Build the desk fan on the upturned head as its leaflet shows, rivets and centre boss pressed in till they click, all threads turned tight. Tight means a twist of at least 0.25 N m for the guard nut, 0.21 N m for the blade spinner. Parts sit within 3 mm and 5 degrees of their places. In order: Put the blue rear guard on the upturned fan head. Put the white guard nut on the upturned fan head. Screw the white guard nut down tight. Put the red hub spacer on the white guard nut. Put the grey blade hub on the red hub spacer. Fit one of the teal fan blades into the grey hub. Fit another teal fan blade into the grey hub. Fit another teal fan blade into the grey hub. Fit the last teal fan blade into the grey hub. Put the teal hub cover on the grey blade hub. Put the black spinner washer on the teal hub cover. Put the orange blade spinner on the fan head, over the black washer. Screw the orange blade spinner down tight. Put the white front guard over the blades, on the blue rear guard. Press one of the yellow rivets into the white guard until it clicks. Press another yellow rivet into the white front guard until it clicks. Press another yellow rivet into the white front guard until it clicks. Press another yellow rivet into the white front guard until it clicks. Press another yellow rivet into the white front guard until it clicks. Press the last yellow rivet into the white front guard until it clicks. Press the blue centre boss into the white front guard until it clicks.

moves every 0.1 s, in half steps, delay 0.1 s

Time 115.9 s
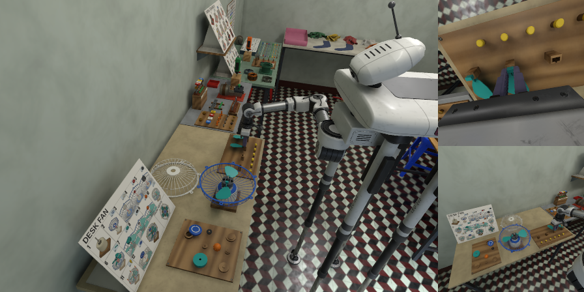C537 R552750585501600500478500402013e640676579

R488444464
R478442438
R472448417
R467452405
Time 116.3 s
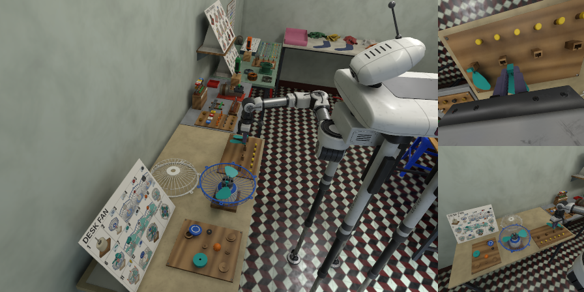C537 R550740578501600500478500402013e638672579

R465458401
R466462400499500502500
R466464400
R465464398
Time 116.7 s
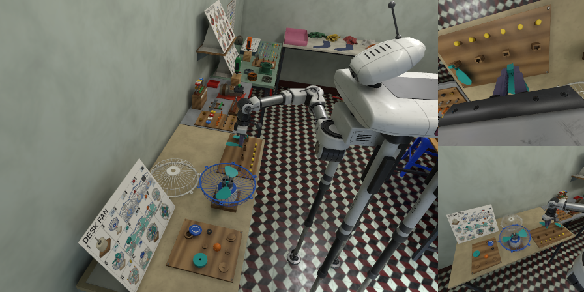C537 R542730555501600500478500402013e626664578

R465466398
R465468398499500502500
R465472398
R466472397
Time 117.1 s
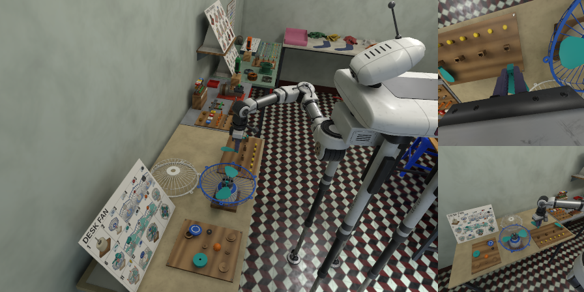C537 R534723533500600500478500402013e611659575

R464474395e416486473
R464476395500500503500
R464478395
R464482395
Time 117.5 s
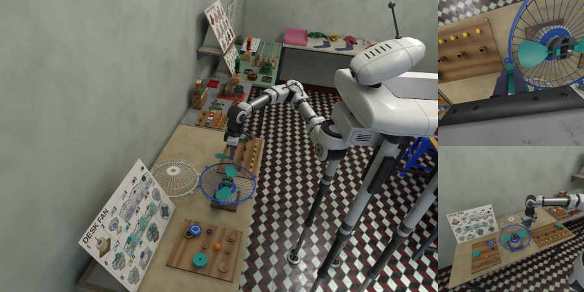C537 R527717511499600500478500402013e593655568

R463486397
R465496407
R472508420
R484522450
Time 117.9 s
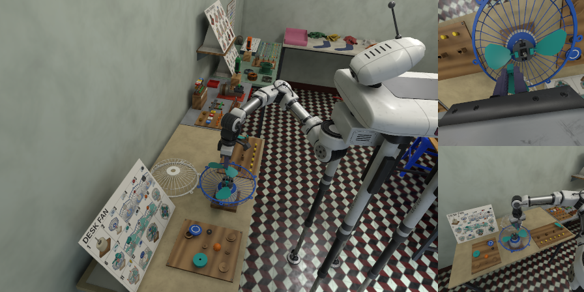C537 R520715493499600500478500402013e580653560

R494528479
R498520496
hold
R500502500
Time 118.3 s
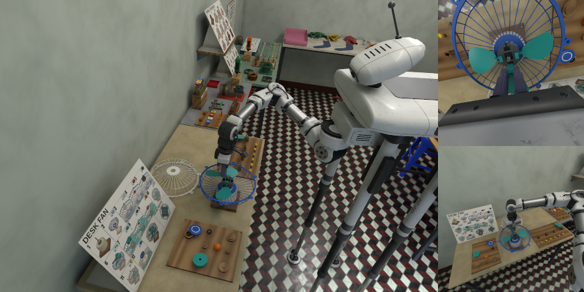C537 R518720486499600500478499402013e574655556

hold
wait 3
R500502500
R500506500
R502510501
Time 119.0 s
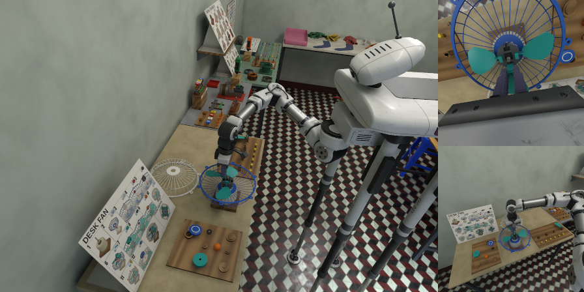C537 R518720486499600500478499402013e574655556

R500510503
R499510502502500501500
R499512502
R500512500
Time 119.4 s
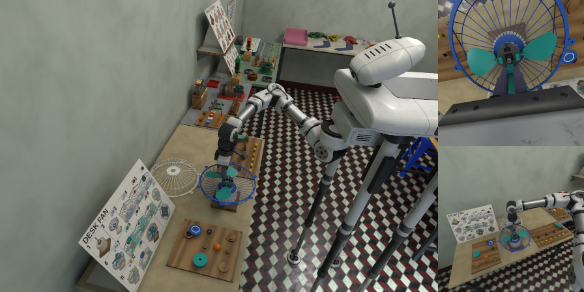C537 R518722486499600500478500402013e574656556

R500512500
R500512500
R500512500501500498500
R500510500
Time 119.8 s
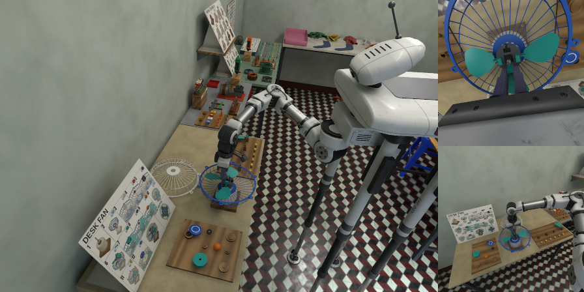C537 R518725486498600500478500402013e573657556

R500510500
R500512500
R500512500
R500508500
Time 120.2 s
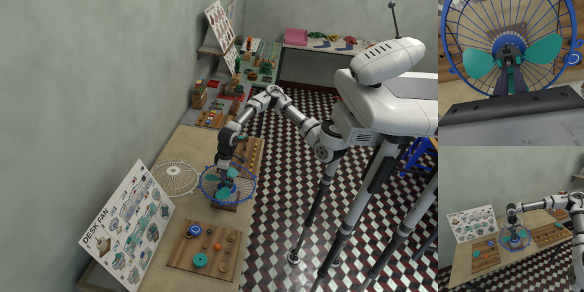C537 R518727486499600501478500402013e573658556

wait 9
R500502500500500500511
hold
hold
hold
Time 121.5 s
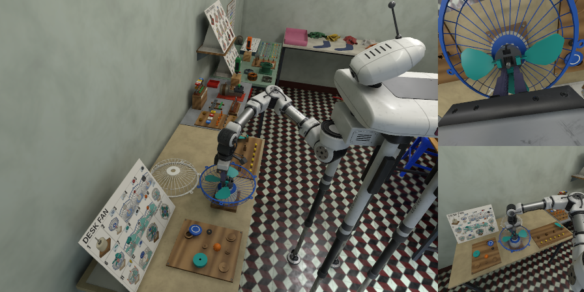C537 R517728486499600501478500402014e573658556

hold
hold
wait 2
R500490500
R500472500
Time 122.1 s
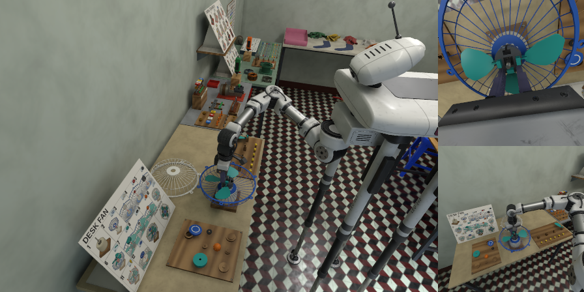C537 R518727486499600501478500402024e573658556

R502454507
R506442518
R514444543
R523454573
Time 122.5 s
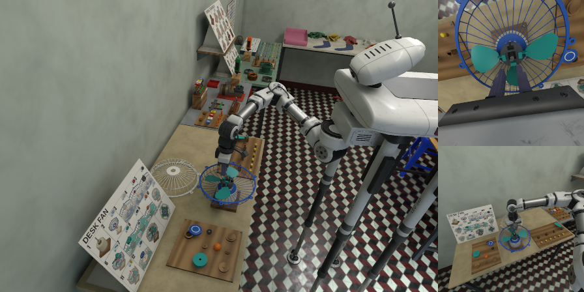C537 R518718489499600501478500402024e576654557

R530470595e579502552
R534484606
R535498609
R535504609500500497500
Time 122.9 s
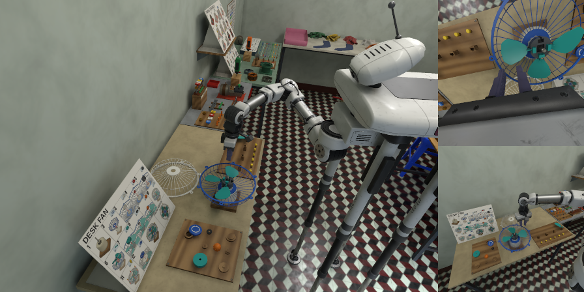C537 R525712509499600501478500402024e591653566

R536508607
R535512609
R535516609
R535518609
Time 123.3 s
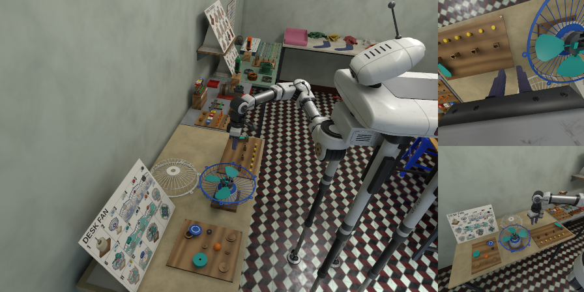C537 R533715534500600500478500402024e614657575

R536520607
R534524606
R534526606500502497500
R534528606
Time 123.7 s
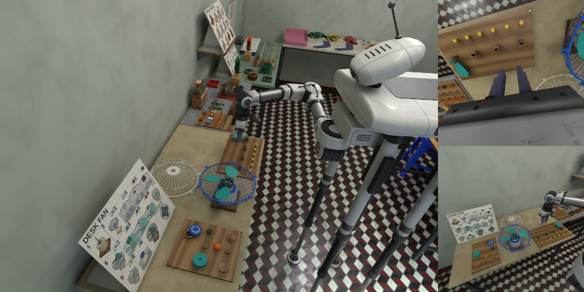C537 R540719554500600500478500402024e625661578

R533530608
R533532605
R533534605
R533538602
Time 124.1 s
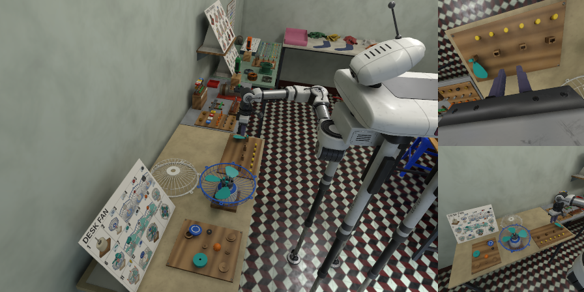C537 R548726579501600500477500403024e637667579

R533542602e524532502
R532546599e519536502
R529552591501500498500
R524556577
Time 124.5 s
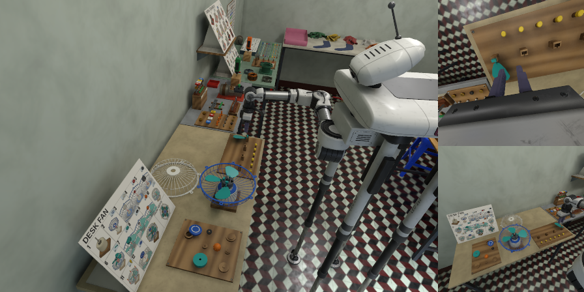C537 R555736600501600500477500403024e641674579

R516554552
R508546528
R502532510
R500516503500500500500
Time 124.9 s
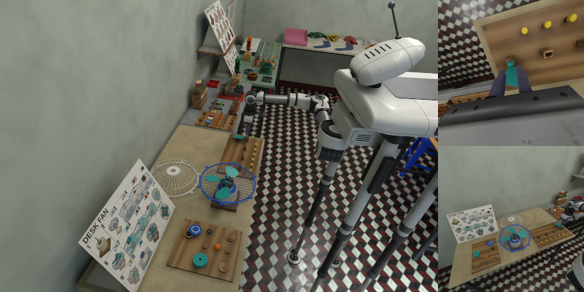C537 R557745607502600500477500403024e641678579

hold
hold
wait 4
R500502500
R501506498
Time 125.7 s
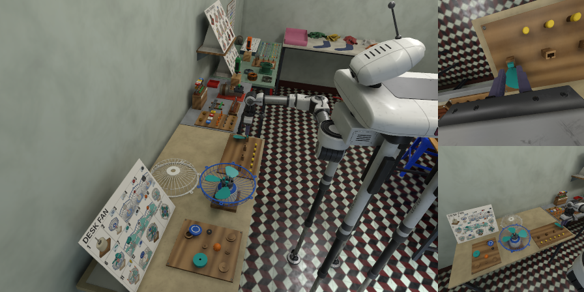C537 R557746607502600500477500403024e641679579

R501508498
R500510500
R500510500500498500500
R501510498
